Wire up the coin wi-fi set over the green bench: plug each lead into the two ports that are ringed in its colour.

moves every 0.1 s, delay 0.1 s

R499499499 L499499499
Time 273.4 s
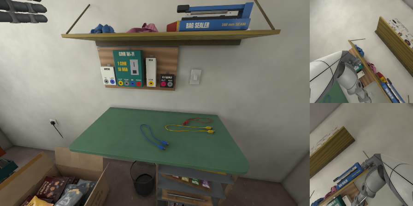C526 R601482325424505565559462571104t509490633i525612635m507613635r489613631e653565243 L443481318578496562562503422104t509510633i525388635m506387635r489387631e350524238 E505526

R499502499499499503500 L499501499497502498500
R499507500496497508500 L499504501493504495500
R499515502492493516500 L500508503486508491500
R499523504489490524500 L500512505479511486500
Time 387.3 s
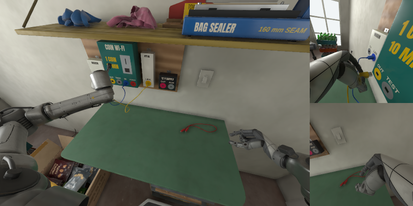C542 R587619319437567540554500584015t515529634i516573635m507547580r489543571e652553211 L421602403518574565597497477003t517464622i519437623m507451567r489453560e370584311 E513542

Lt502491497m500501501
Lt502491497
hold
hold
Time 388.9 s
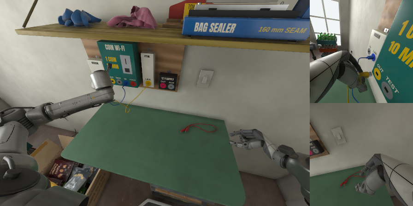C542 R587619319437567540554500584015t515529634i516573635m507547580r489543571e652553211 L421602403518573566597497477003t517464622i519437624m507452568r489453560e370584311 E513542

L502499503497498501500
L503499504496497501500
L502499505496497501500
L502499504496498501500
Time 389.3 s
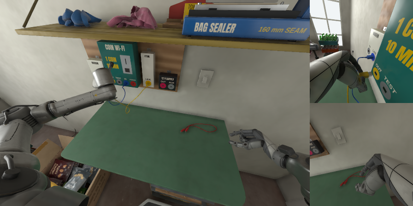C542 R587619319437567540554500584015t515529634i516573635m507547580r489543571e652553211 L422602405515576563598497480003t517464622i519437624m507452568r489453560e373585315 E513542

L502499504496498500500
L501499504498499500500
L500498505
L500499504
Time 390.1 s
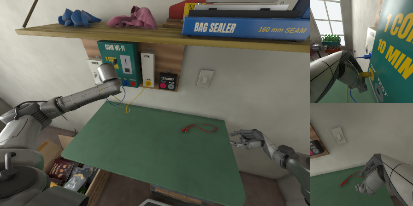C542 R587618319437567540554500584015t515529634i516573635m507547580r489543571e652553211 L423602409513580559598497482003t517464622i519437623m507452568r489453560e378585320 E513542

L502500507t503486495i502513494
L502501507t503484494i503515493
L501500507t503482493i503517491
L500500500t504480492i504519490
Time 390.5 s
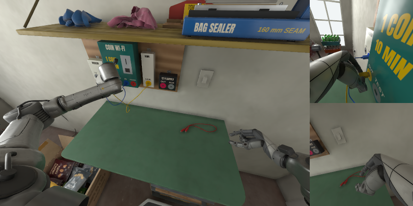C542 R587618319437567540554500584015t515529634i516573635m507547580r489543571e652554212 L424602411513580559598497482003t517464621i519437623m507452568r489453560e379585321 E513542

L500500499t502480493i501520489
Lt502480492
Lt502480492i504520488
Lt501480492
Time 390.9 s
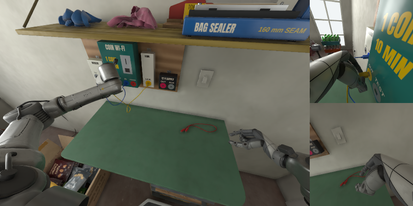C542 R587619319437567540554500584015t515529634i516573635m507547580r489543571e652554212 L424602411513580559598497482003t517464622i519437623m507452568r489453560e379585320 E513542

Lt501480492
Lt501480492
Lt500480492
L500500502t500480492
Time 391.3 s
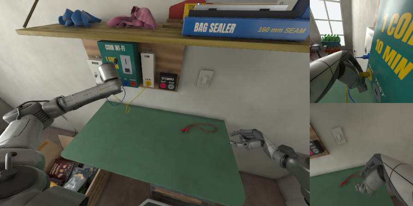C542 R587618319437567540554500584015t515529634i516573635m507547580r489543571e652554212 L424602411513579559598497482003t517463621i520437623m507452568r489453560e379585321 E513542

L501500503t500480492
L501499505t500480492
L501500506t499480492
L501500507t499480492
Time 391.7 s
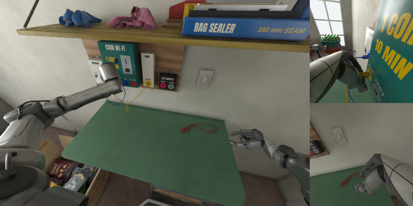C542 R587618319437567540554500584015t515529634i516573635m507547580r489543571e652554212 L424602411513580559598497482003t517464621i520437623m507452568r489453560e379585321 E513542

L502500508t499480492
L502500508t502479492i503520489
L502500509t502479492
L502500510t502479492
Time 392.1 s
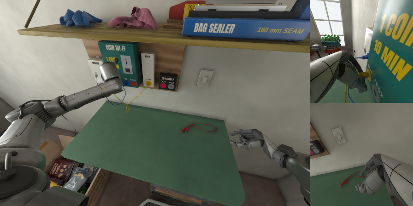C542 R587618319437567540554500584015t515529634i516573635m507547580r489543571e652554213 L424602413513580559598497482003t517464621i520437622m507452568r489453560e380585323 E513542

Lt502479492
Lt502479492
Lt502479492
Lt502479492
L503501510t502479492
L503501511t502479492
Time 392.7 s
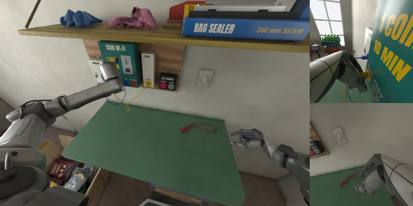C542 R587618320437567540554500584015t515529634i516573635m507547580r489543571e652554213 L424602413513579559598497482003t517464621i520437622m507452568r489453560e381585323 E513542

L503500512t502480492
L503499511t502479492
L503499512t502479492
L503499513t502479492
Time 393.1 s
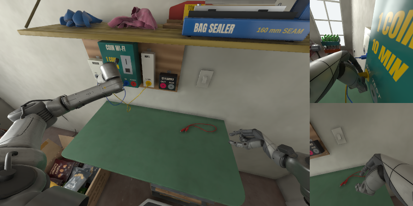C542 R587618320437567540554500584015t515529634i516573635m507547580r489543571e652554213 L425603414513580559598497483003t517464621i520438622m507452568r489453560e381586324 E513542

L504499514t502479492
L504499514t502479492
L503499513t502479492
Lt502479492
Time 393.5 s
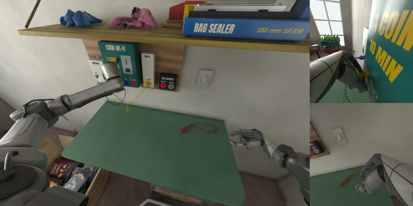C542 R587618320437567540554500584015t515529634i516573635m507547580r489543571e652554213 L425602416513580559598497483003t517464621i520438622m507452568r489453560e382586324 E513542

Lt502479492
L503500510t502479492
Lt502479492
Rt500499500i500501500 Lt502479492
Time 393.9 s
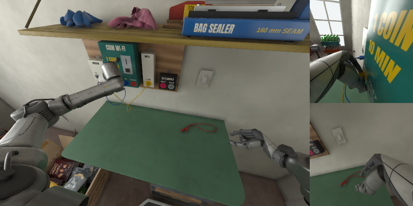C542 R587618320437567540554500584015t515529634i516573635m507547580r489543571e652554213 L425602416513579559598497483003t517464621i520437622m507452568r489453560e383586325 E513542

Rt499492502i499510502 Lt502479492
Rt496479502i499523502 Lt502479492
Rt495468500i500533499 Lt502479492
Rt496472498 Lt502479492
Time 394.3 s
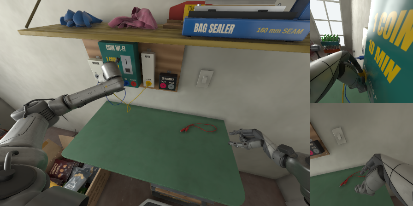C542 R587618320437567540554500584030t513520636i516584637m507547580r489543571e652554213 L425602416513579559598497483003t517464621i520437622m507452568r489453560e383586325 E513542

Rt497481497i501516497 Lt502479492
Lt502479492
Lt502479492
Lt502479492
